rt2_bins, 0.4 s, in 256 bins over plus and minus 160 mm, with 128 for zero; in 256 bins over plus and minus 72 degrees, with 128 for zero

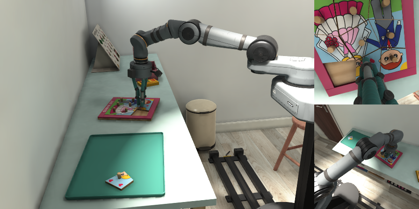R 662 -335 38, 6 -3 -100, 24 -97 4, 11. Base. Camera 689 1094 614, -7 -92 -38, -99 9 -5

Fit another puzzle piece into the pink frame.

0 128 128 128 128 128 128 203 128 128 128
